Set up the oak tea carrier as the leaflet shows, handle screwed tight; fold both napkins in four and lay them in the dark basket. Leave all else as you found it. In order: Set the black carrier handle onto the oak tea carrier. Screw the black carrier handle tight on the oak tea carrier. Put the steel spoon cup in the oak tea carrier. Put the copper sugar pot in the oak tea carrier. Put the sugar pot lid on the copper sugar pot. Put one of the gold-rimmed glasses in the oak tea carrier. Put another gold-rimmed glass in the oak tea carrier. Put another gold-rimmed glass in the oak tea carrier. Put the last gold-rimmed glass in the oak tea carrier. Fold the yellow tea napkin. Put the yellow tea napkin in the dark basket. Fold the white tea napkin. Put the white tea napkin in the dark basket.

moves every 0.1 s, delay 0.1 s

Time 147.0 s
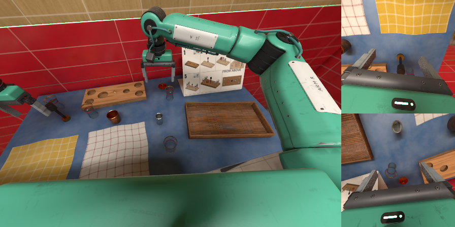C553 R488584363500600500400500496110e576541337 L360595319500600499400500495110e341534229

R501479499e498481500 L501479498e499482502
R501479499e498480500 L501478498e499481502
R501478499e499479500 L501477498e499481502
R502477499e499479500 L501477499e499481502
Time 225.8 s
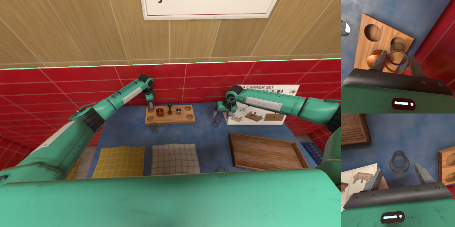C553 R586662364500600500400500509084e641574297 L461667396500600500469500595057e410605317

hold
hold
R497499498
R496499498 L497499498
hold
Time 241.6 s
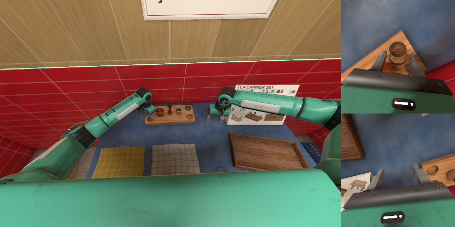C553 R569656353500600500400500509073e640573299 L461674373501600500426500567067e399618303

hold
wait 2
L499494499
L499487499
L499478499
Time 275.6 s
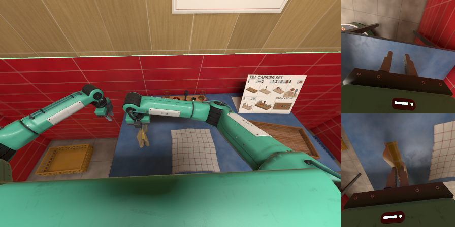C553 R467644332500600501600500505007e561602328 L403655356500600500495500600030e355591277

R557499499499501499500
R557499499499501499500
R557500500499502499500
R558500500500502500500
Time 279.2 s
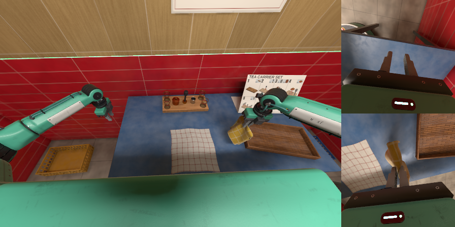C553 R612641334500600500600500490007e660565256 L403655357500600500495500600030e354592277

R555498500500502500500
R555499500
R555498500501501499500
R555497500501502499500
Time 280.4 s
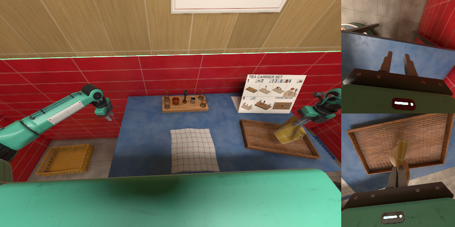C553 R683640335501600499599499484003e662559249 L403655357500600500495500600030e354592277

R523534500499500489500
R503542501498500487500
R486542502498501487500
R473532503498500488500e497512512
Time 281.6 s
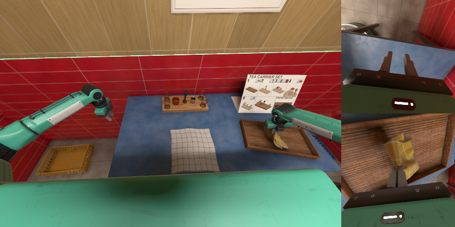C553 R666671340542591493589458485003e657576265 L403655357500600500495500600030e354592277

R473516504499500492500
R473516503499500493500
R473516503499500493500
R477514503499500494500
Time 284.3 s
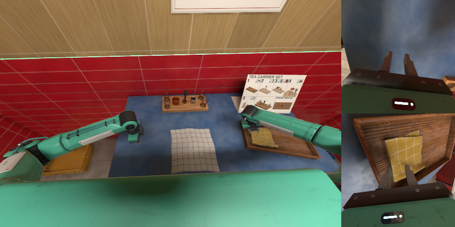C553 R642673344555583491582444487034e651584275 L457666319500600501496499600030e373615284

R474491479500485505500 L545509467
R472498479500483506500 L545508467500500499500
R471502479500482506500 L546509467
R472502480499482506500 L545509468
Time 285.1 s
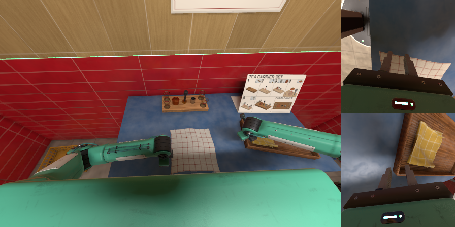C553 R619671327539591514586458530034e657577263 L496674292500600501497499600030e407637287

R475502481497482506500 L527511479500501500500
R475501482497482506500 L515512488
R475501481497482505500 L506508495
R475501481496482505500 L500503498
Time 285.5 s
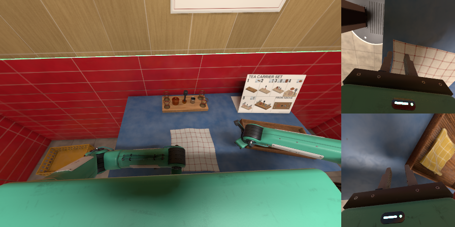C553 R609672320527594519577467554034e658575260 L507678285499600501497499600030e415640286

R475501481496482505500
R475501480496483505500
R476501480495483504500
R476501480495482504500
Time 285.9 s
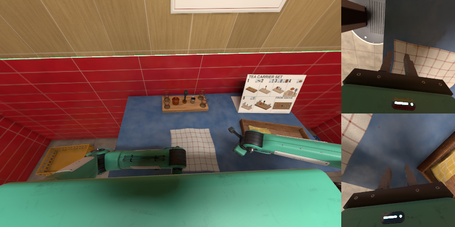C553 R598673312516597519562476575034e658575259 L507679285500600501497499600030e416640285

R475501479495482503500
R474501478495482503500
R474501478494482503500e498504507
R474501478494482503500
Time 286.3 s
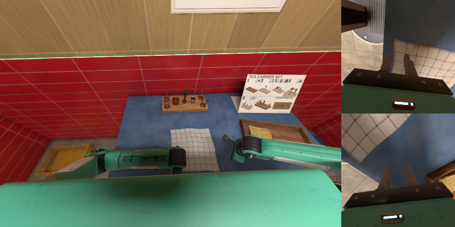C553 R588673303507599514540485590034e658577260 L507679285500600501497499600030e415640285

R473501478494482502500
R473501476494482501500
R472501474494482501500
R472502474494483501500
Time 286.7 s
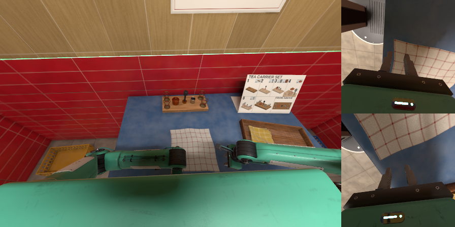C553 R577674294501600506515494599034e655582264 L507679285500600501497499600030e415640285

R479507480495487500500
R486510487497491500500
R493507494
hold
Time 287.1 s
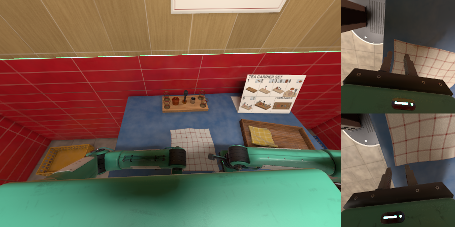C553 R569678286500600500497500600034e652589268 L507679285500600501497499600030e416640285

hold
hold
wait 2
L498500500
hold
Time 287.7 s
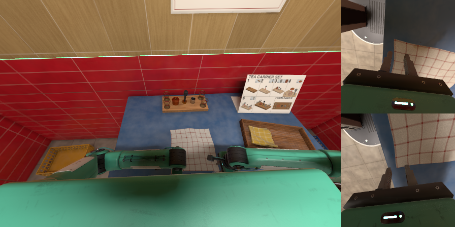C553 R569678286500600500497500600034e652589268 L507679285500600501497499600030e415640285

L498499499
hold
hold
R498506500500500500496 L498509498
R497513501 L498519498499499499500
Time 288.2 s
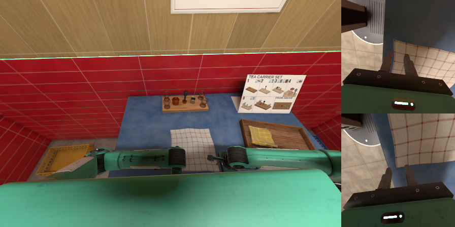C553 R569678287500600500497500600032e652589268 L507679285500600501497499600030e415640285

R497519501500499500500 L498523498
R497520501 L498522499
R498518500 L498517498
R499513499 L499510499
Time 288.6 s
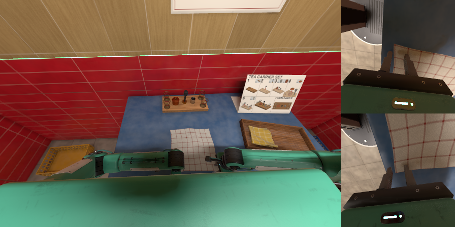C553 R568687287500600500497500600030e650594269 L506689285500600500496500600030e413642282

R499509499
R500506500 L499502499
hold
hold
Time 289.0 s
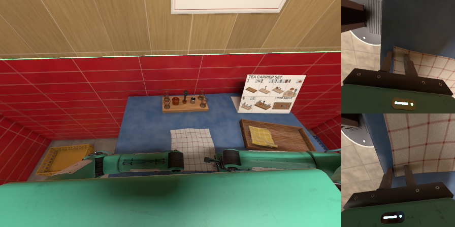C553 R568689288500600500497500600029e650595270 L506690285501600500496500600030e413642282

R500504499499500500471 L499502499499500500470
hold
hold
hold
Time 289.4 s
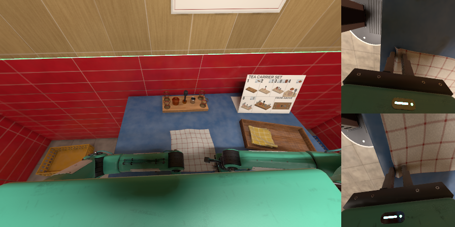C553 R568689288500600501496499600002e650595270 L506690285501600500496500600002e413642282

R500502498 L499500499
R500494501 L499492502
R499484505e502490504 L498482506e500494510
R499472513 L498472513e501490516
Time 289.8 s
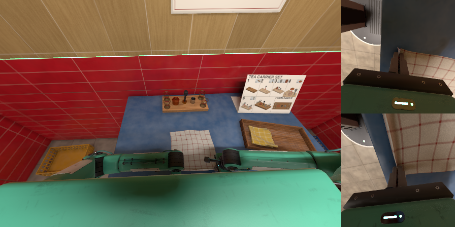C553 R568688288500600500496500600002e650593270 L506688285500600499496501600002e413641284

R498467521 L497467521
R497469529496500500500 L498470529496500500500
R498474536491500499500 L498474535491500500500
R499480540488500499500 L498479539488500500500
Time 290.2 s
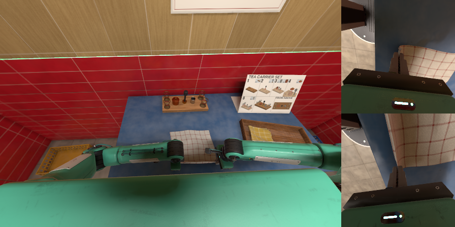C553 R568675299500600496497504600002e650588276 L506676296501600495496505600002e414636292

R498483541487500499500 L498483541487500500500e502475530
R497487542486500499500 L497488542486500499500e503473531
R497493542485499499500 L497493543486500499500
R497501542485500500500 L497502542485500499500
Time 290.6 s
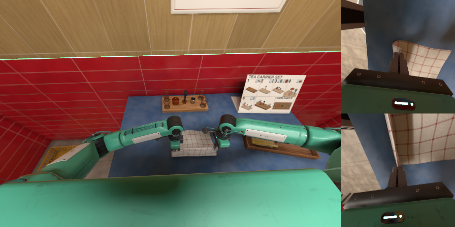C553 R567669316501597475497525597002e642590289 L505670314501597475496525597002e416627302

R498508541486500500500 L498509541486500500500
R498517539486500499500 L498517539486500500500
R498522537487500499500 L498522536487500499500
R498525534488500499500 L498526534488500499500
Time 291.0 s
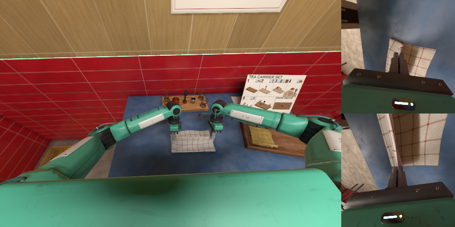C553 R566674334501589454497546589002e629596302 L504675331502589454497546589002e425623308

R498526531490500499500 L498527531490500500500
R498521524495499499500 L498522524495500500500
R499515516499499499500 L498515516499500500500
R500507507 L499507507
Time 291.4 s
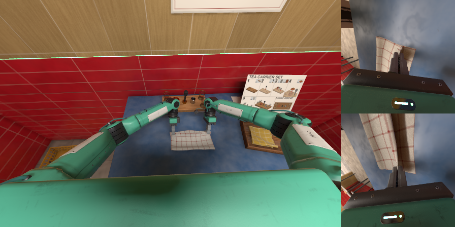C553 R566684346502582443497557582002e616602309 L504685343503582443497557582002e437620310

L499502500
L499500498
R499499499
hold
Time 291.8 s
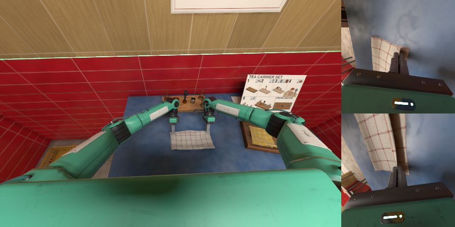C553 R566686348502583444497556583002e615602310 L504686345503582443497557582002e438620311

hold
hold
R499499499500500500528 L499499498500500500528
hold
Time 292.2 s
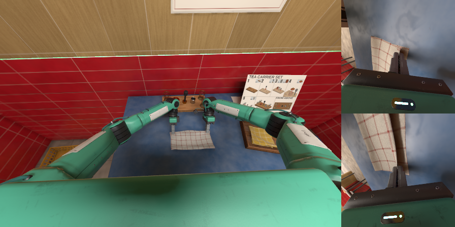C553 R566686348502583444497556583002e615602310 L504686345503582443497557582003e438620311

L499499499
hold
R499498503 L499498503
R499497510 L499497510
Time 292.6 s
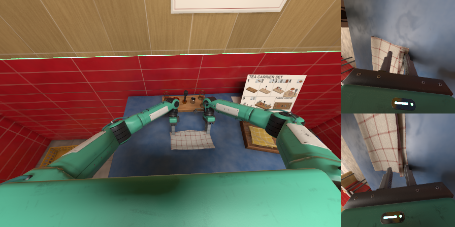C553 R566686348502583444497556582030e615602311 L504686345503582443497557582030e438619311

R499494518 L499495518
R498492524 L498492524
R498485523 L498484523
R499474516 L498474516
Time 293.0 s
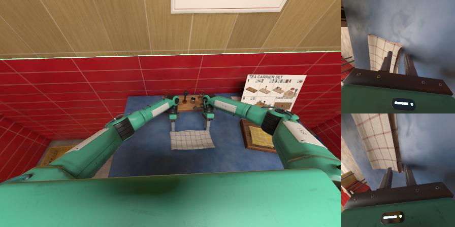C553 R566683356502582443497557582030e609601315 L503684353503582443497557582030e445613315

R496471506501503500500 L496468509504500500500
R490478495503508500500 L490468504509500500500
R485487488505513499500 L486472502514500500500
R485495487506516499500 L484477502516500501500e462497500
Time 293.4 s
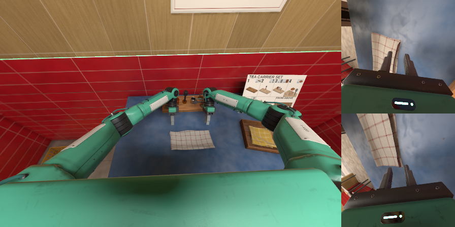C553 R563674358498584446503554584030e614597314 L501671358502587451497549587030e434612317

R485500488506516500500 L484481502517500501500e464495500
R486501490506516499500 L484482502518500500500
R487501490506517498500e512500490 L484481502518500500500
R487501490506517498500e511499491 L484481503518500501500
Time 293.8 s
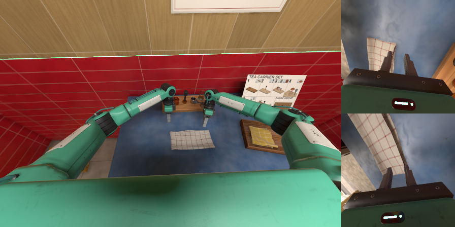C553 R557674354488589456525546585030e621598308 L495663359502597475497525597030e418610316

R488501490506517498500 L485481502516500501500
R488501490505517498500 L486482501513500500500
R489500491505517498500 L489487501509500500500
R489500492506516497500 L494494501505500500500
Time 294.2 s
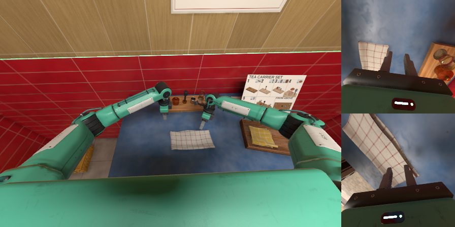C553 R552675350481593467547538580030e626598304 L489656361501600497496503600030e408608314

R489501492505516496500 L498498500501500500500
R489501491505517496500
R490500491505517496500
R491500491504516495500
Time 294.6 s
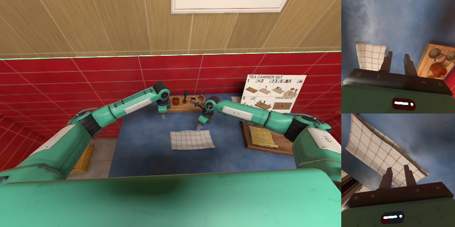C553 R548675347480596480568528568030e629598301 L488655361500600499496501600030e408608314

R490501490504516495500
R489501490504517495500
R490500490503517495500
R490500490503517494500
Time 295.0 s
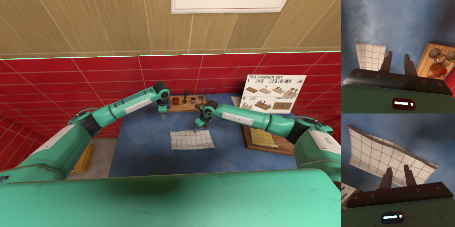C553 R544676343484598490584519550030e629600300 L488655361500600499496501600030e408608314

R490500490503516494500
R490500489502516494500
R490500488502517494500
R489501488501517493500
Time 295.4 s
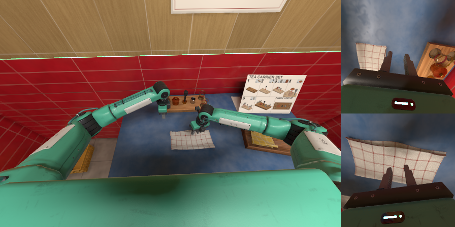C553 R540676339491600497595510528030e626603300 L488655361500600499496501600030e408608314

R488500488501516494500
R489500488501514494500
R492500490501510496500
R496500494500505498500
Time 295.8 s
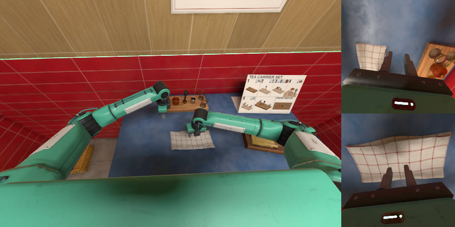C553 R536677335499600500600501507030e621607302 L488655361500600499496501600030e408608314

L500499498
hold
hold
R501506500500500500530
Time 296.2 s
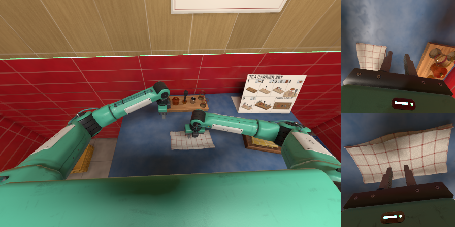C553 R535677334500600500600500504030e621607302 L488655361500600499496501600030e408608314

R502514501
R503519502e497503500
R503520502
R502519501
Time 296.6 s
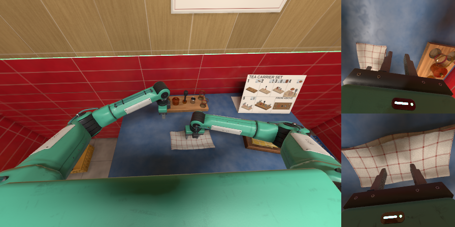C553 R537683335500600500600500504060e620609302 L488655361500600499496501600030e408608314

R501515499
R500510499500499499500
R500506499
hold
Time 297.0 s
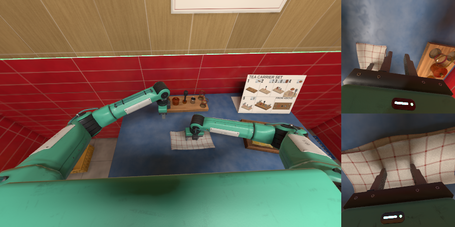C553 R537689335501600499600499505060e619611301 L488655361500600499496501600030e408608314

hold
hold
R499501499500500500490
R499501499500500500490
R500501499500500500490
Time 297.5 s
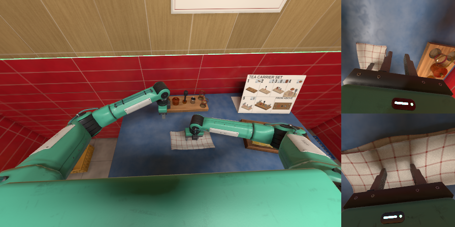C553 R537690335500600500600500505050e619611301 L488655361500600499496501600030e408608314

R500501499500500500490
R500501498500500500490
R500501498500500500490
R500501498500500500490
